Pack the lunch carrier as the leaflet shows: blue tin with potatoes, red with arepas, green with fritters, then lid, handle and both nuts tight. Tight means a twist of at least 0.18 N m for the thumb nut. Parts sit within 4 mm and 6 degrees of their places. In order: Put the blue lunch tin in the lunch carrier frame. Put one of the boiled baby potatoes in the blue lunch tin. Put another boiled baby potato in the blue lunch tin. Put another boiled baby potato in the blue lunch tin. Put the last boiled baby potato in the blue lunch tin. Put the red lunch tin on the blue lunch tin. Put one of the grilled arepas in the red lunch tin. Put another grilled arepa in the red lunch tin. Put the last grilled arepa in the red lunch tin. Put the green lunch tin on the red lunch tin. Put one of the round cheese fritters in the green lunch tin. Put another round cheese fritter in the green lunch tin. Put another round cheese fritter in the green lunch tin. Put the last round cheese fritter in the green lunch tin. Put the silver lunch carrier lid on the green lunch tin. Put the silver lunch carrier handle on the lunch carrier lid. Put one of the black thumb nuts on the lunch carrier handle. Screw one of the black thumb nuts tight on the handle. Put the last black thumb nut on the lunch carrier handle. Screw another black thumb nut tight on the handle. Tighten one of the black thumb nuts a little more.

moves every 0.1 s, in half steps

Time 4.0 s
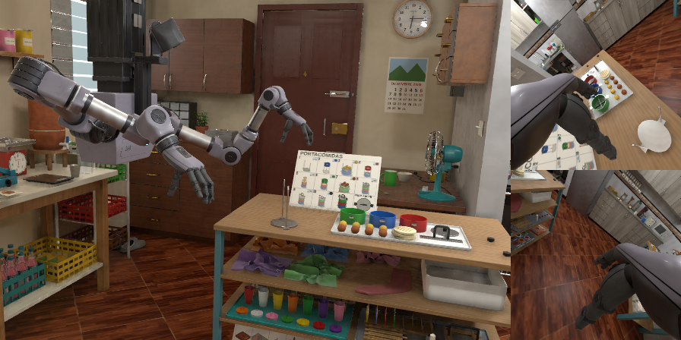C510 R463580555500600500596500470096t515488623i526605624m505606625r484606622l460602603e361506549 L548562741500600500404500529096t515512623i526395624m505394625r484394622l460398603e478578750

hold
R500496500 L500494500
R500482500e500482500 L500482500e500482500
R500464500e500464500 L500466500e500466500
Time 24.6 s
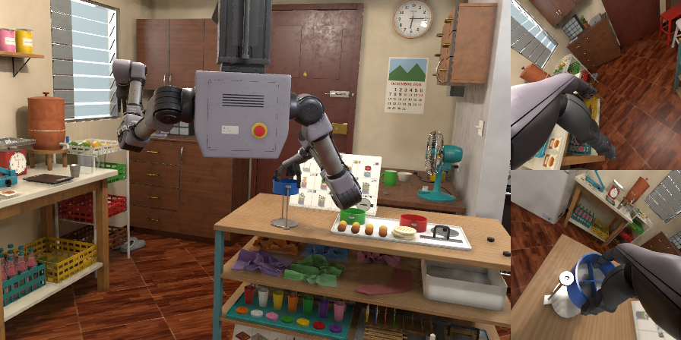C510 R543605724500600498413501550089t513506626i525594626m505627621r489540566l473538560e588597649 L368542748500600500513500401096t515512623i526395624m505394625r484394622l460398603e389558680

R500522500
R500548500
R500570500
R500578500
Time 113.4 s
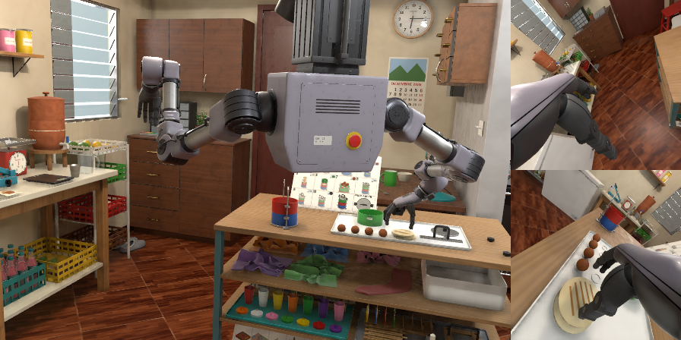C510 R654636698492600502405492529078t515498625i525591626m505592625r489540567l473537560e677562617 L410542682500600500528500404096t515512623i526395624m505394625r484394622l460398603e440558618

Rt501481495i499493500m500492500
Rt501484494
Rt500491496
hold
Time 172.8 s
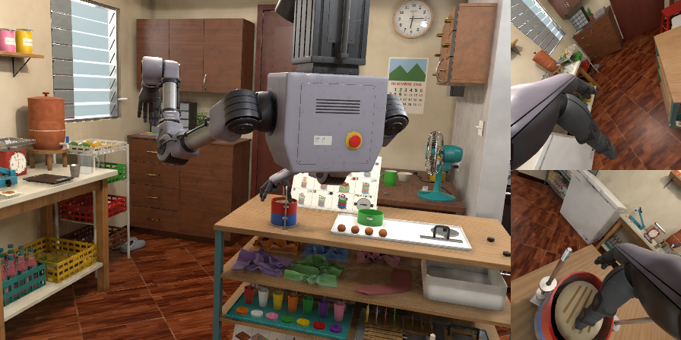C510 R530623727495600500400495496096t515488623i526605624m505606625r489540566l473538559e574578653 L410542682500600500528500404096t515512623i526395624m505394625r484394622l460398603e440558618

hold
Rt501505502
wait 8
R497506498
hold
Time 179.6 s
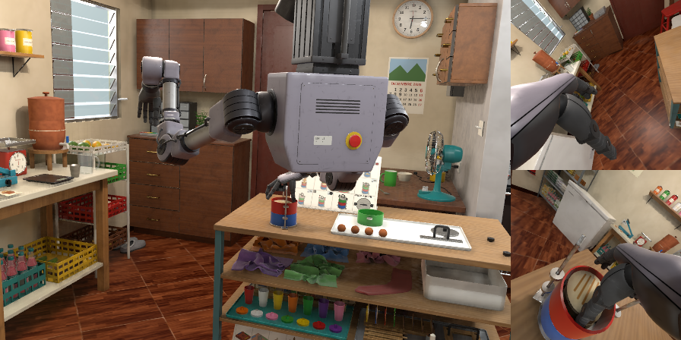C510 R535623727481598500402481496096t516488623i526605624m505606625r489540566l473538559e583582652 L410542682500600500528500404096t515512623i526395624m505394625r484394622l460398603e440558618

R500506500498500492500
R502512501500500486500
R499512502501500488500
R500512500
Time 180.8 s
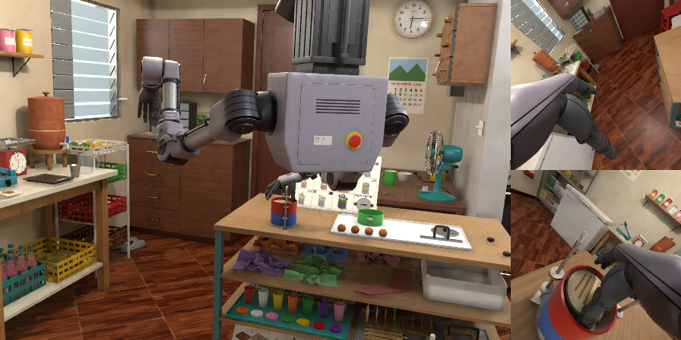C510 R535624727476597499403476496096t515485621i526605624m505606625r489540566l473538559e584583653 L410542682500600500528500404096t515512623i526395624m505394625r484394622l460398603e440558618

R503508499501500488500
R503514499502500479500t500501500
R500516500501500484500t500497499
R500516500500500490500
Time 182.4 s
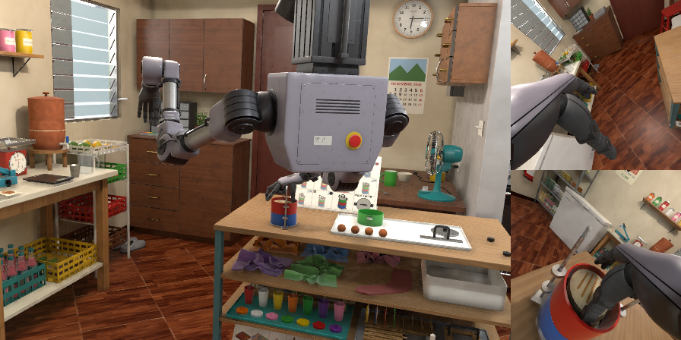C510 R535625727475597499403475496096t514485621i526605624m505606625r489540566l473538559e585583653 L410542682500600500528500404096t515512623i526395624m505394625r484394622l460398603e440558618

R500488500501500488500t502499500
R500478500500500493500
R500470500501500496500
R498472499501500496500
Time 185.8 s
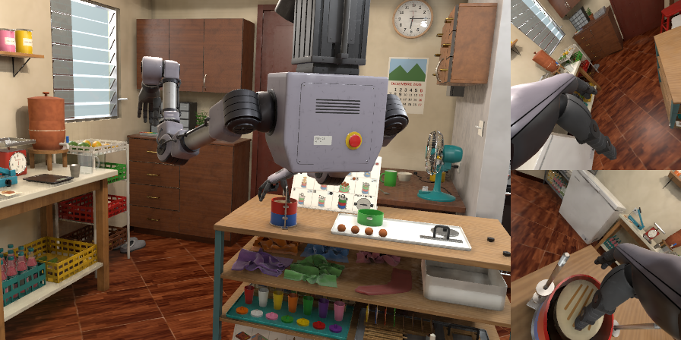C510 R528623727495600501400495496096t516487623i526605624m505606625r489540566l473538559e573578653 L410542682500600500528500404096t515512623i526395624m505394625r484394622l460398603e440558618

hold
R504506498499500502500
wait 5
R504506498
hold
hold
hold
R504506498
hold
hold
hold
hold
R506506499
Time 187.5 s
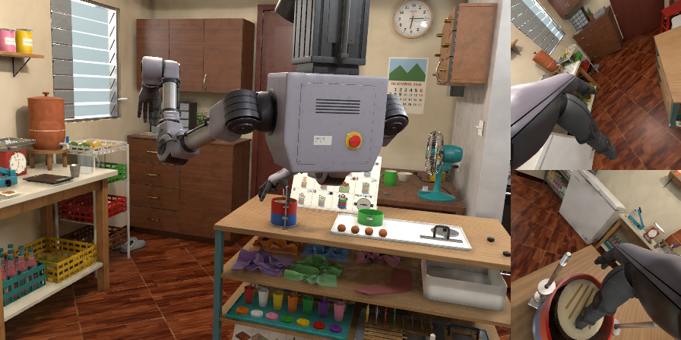C510 R529623726495600500400495496096t515488623i526605624m505606625r489540566l473538559e573578653 L410542682500600500528500404096t515512623i526395624m505394625r484394622l460398603e440558618

hold
Rt500500499
hold
hold
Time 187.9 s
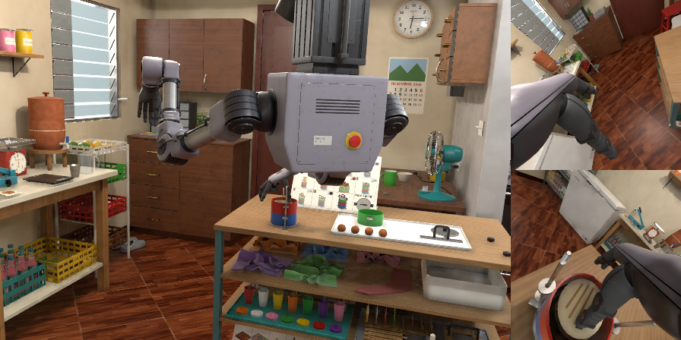C510 R529623727495600500400495496096t515488622i526605624m505606625r489540566l473538559e574578653 L410542682500600500528500404096t515512623i526395624m505394625r484394622l460398603e440558618

Rt500501500
R504506498t501503501
Rt501504501
Rt501504502
Rt501504501
R504508498
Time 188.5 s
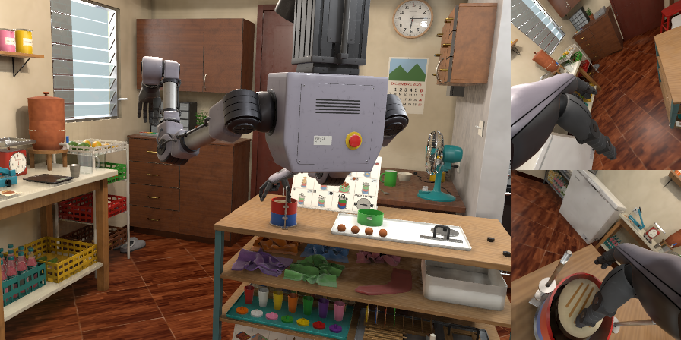C510 R529623727496600500400496496096t515490623i526605624m505606625r489540566l473538559e574578653 L410542682500600500528500404096t515512623i526395624m505394625r484394622l460398603e440558618

Rt501502500
hold
Rt500502501
R502508497
hold
Rt500502500
hold
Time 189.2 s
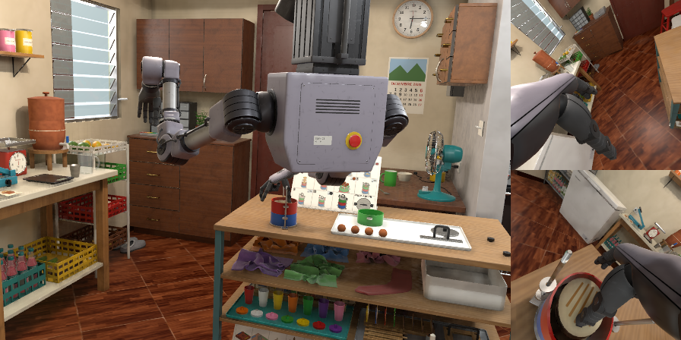C510 R530623727496600500400496496096t515490623i526605624m505606625r489540566l473538559e574578653 L410542682500600500528500404096t515512623i526395624m505394625r484394622l460398603e440558618

hold
R504508498
Rt501501500
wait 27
Rt500501501
hold
hold
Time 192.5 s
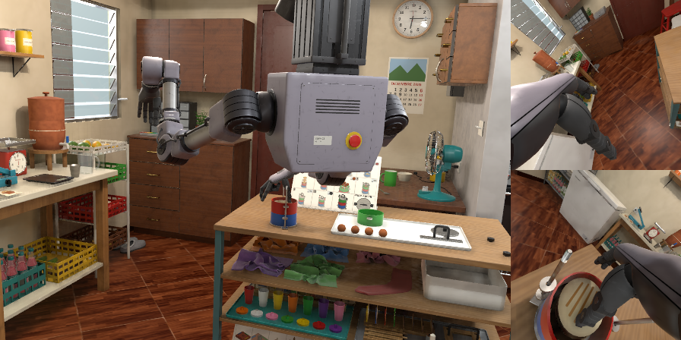C510 R530623727496600500400496496096t515490623i526605624m505606625r489540566l473538559e574578653 L410542682500600500528500404096t515512623i526395624m505394625r484394622l460398603e440558618

Rt500502500
hold
hold
Rt500503501
R502508497
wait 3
Rt501502500
Rt501501500
hold
Rt501502501
hold
hold
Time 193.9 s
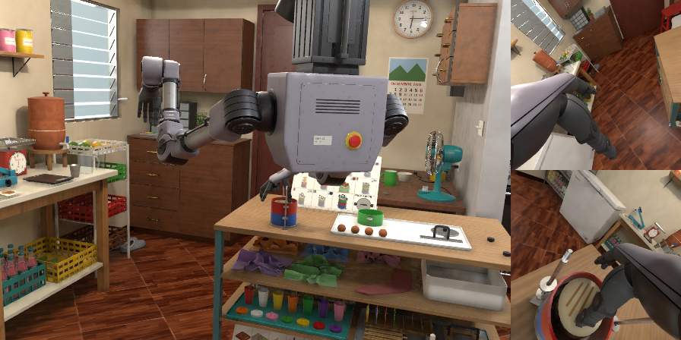C510 R530623727496600500400496496096t515491623i526605624m505606625r489540566l473538559e574578653 L410542682500600500528500404096t515512623i526395624m505394625r484394622l460398603e440558618

hold
Rt501501500
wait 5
Rt501502500
hold
hold
hold
hold
Rt500501501
hold
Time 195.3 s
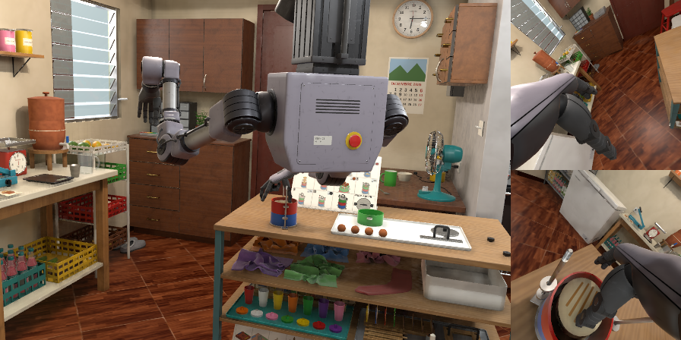C510 R530623727496600500400496496096t516490623i526605624m505606625r489540566l473538559e574578653 L410542682500600500528500404096t515512623i526395624m505394625r484394622l460398603e440558618

R502508497
hold
R505508496
hold
hold
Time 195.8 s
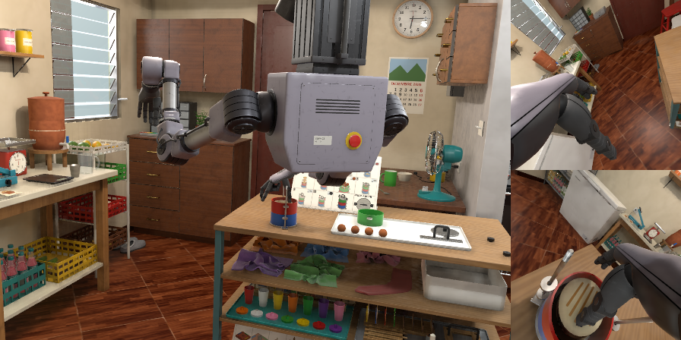C510 R530623726496600500400496496096t515491623i526605624m505606625r489540566l473538559e574578653 L410542682500600500528500404096t515512623i526395624m505394625r484394622l460398603e440558618

Rt501501500
hold
hold
R505508496
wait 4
R503508495t502500500
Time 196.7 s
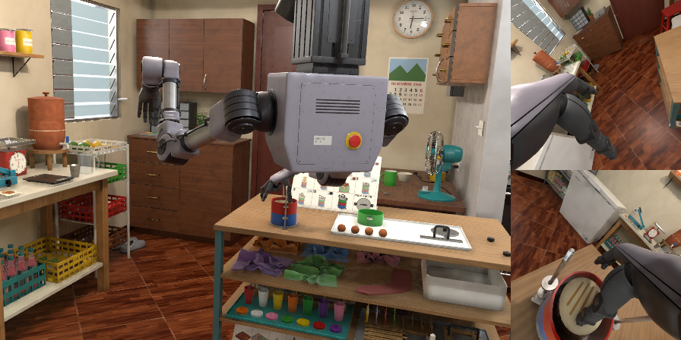C510 R530623726496600500400496496096t515492623i526605624m505606625r489540566l473538559e575579653 L410542682500600500528500404096t515512623i526395624m505394625r484394622l460398603e440558618

hold
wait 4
R505508496
hold
hold
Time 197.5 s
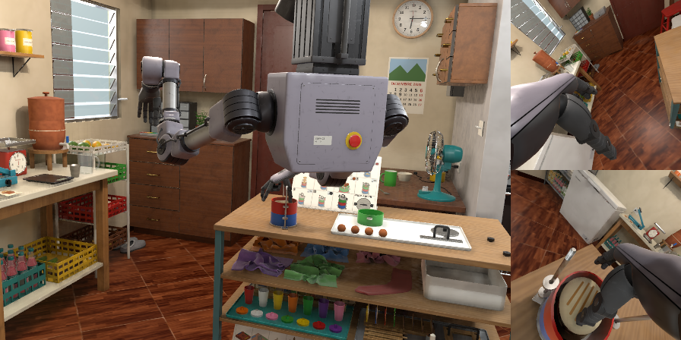C510 R531623726495600501400495496096t516492623i526605624m505606625r489540566l473538559e575579652 L410542682500600500528500404096t515512623i526395624m505394625r484394622l460398603e440558618

Rt502500500
hold
R503508495
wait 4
R503508495
hold
hold
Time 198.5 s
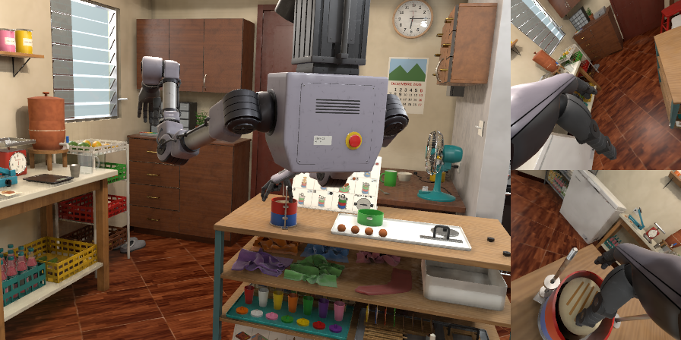C510 R531623726495600501400495496096t516491623i526605624m505606625r489540566l473538559e575579652 L410542682500600500528500404096t515512623i526395624m505394625r484394622l460398603e440558618

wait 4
Rt501501500
hold
hold
hold
Rt500501501
hold
hold
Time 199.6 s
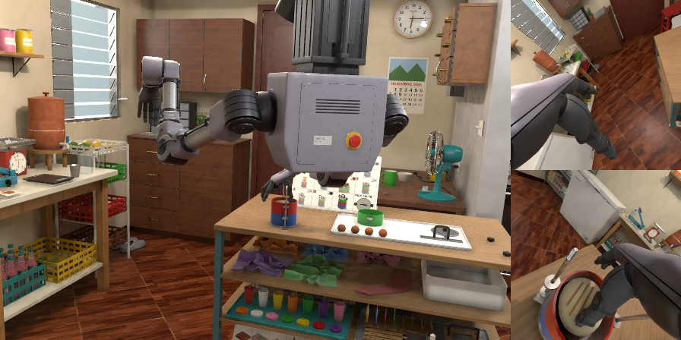C510 R531623726495600500400495496096t516491623i526605624m505606625r489540566l473538559e575579652 L410542682500600500528500404096t515512623i526395624m505394625r484394622l460398603e440558618

hold
Rt500501500
hold
hold
hold
hold
Rt500501500
hold
Rt500502500
Rt500501500
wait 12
Rt499502501
hold
hold
hold
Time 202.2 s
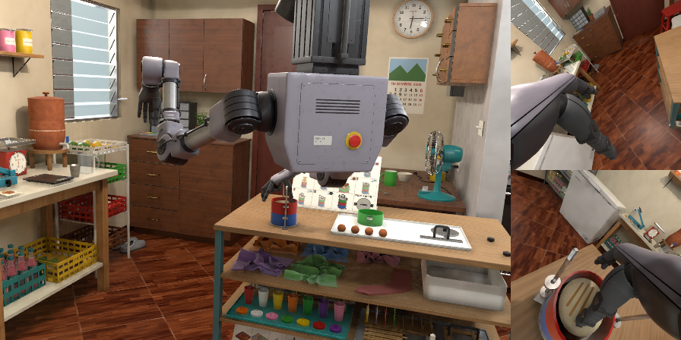C510 R531623726496600500400496496096t515491623i526605624m505606625r489540566l473538559e575580652 L410542682500600500528500404096t515512623i526395624m505394625r484394622l460398603e440558618

hold
Rt500502500
Rt500501500
hold
Rt500502501
Rt500503501
hold
R501508498t500502500
R497506501
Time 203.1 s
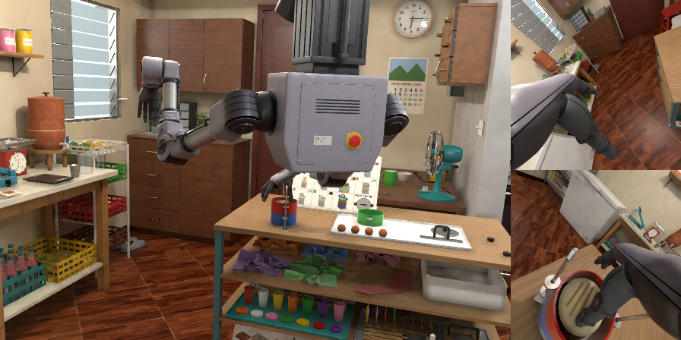C510 R531623726496600500400496496096t516490623i526605624m505606625r489540566l473538559e575579652 L410542682500600500528500404096t515512623i526395624m505394625r484394622l460398603e440558618

R495506504
R496504502
R497500501
R498490499
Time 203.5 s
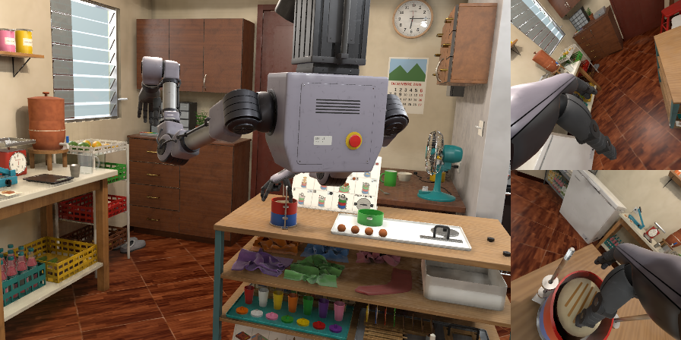C510 R531623727495600500400496496096t516491623i526605624m505606625r489540566l473538559e575578653 L410542682500600500528500404096t515512623i526395624m505394625r484394622l460398603e440558618

R498476499
R501466496t499499501
R500468493t500497500
R500482493t500497500
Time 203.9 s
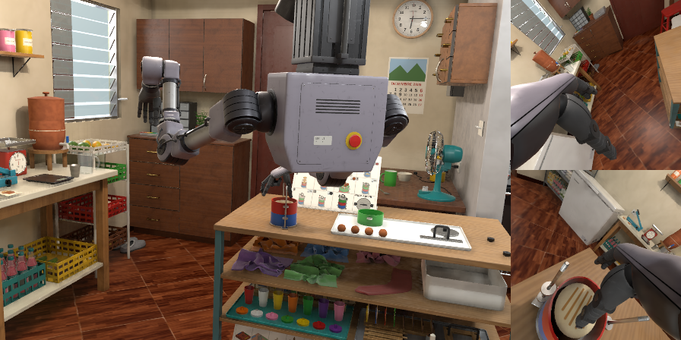C510 R531616726495600500400495496096t515489623i526605624m505606625r489540566l473538559e575579652 L410542682500600500528500404096t515512623i526395624m505394625r484394622l460398603e440558618

R499494497
Rt500499500
hold
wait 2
R500472500t500503501i500497501m500497500
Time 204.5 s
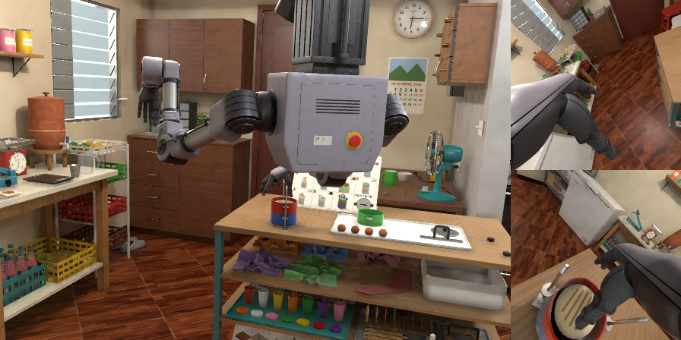C510 R531616725494600500400494496096t515488623i526605624m505606625r489540566l473538559e574579652 L410542682500600500528500404096t515512623i526395624m505394625r484394622l460398603e440558618

R502440501t500506501i499494501m500493500
R511414502500502500500t500509501i499491501m500490500
R527412504498506499500i500496500m500495500
R562448509498516499500t500505500i500496500m500495500
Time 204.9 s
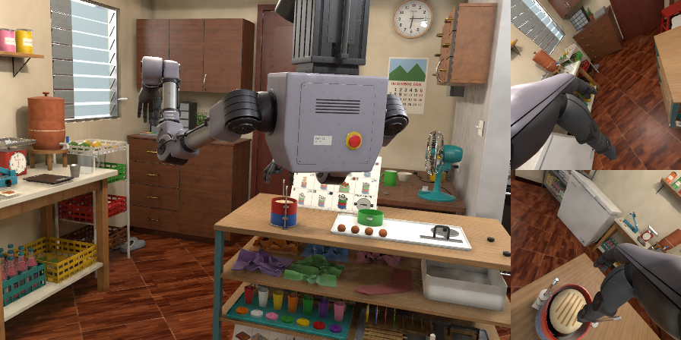C510 R533601726495600500400495498085t515497624i525597626m505597625r489540566l473538559e575577654 L410542682500600500528500404096t515512623i526395624m505394625r484394622l460398603e440558618

R594496511498522499500t500501500i500501500m500499500
R611524511498526499500t500507501i500497500m500495500
R610528513498526499500t500502500i500499500m500499500
R614530515499528497500i500501500
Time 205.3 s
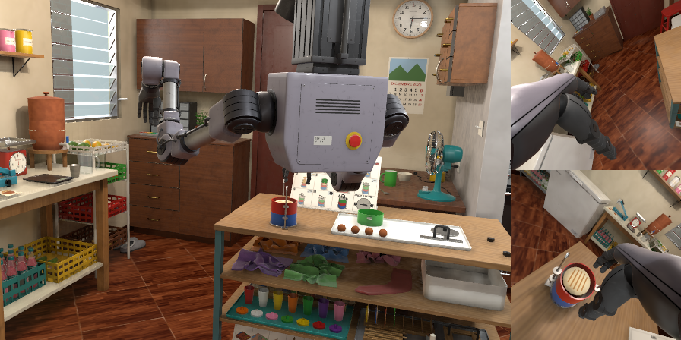C510 R554602728495600501401495516077t515502625i525595626m505594625r489540566l473538559e590584653 L410542682500600500528500404096t515512623i526395624m505394625r484394622l460398603e440558618

R612532514499526497500t500507500i500498500m500496500r500500499l500500499
R611532515498526499500t500499500i500499500m500499500r500500501l500500501
R609530514498526499500i500498500r500500501l500500501
R612530514498528499500
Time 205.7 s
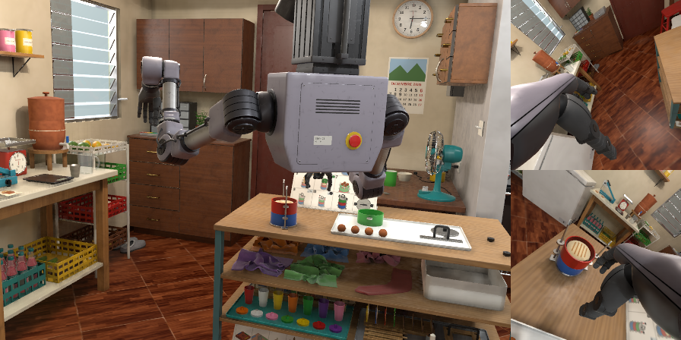C510 R578609731497600500406497535076t515502625i525594626m505592625r489540566l473538560e610588650 L410542682500600500528500404096t515512623i526395624m505394625r484394622l460398603e440558618

R610530513501528498500m500501500
R609530514501526498500
R612530514499526497500
R612530514498526499500
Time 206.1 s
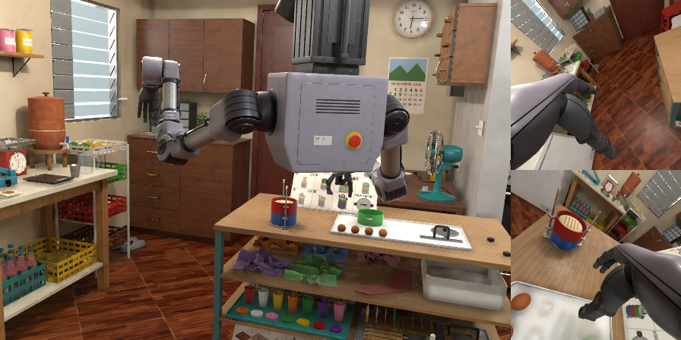C510 R601615734498600500415498552078t515500625i525594626m505593625r489540566l473538560e628587645 L410542682500600500528500404096t515512623i526395624m505394625r484394622l460398603e440558618

R610530513500528500500
R614530515501528498500
R611530515501526498500
R606530515499526497500
